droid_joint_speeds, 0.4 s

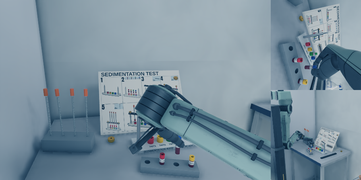R joints -25 -13 115 -53 -83 20, 450 -34 90, -5 -64 -76, 98 -16 7, 2, tips 19 40 148, 22 69 150, 8 53 80, -13 49 71. Torso joints 789. Base. Camera 57 292 394, 88 -39 -27, -40 -92 2

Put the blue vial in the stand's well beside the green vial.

[0.75, 0.13, -0.06, 0.55, 0.80, -0.92, 1.00, 0.000, 0.000, 0.000, 0.000, 0.000, 0.000, 0.000, 0.003, -0.011, 0.000, 0.004, -0.010, 0.000, 0.000, 0.000, 0.000]
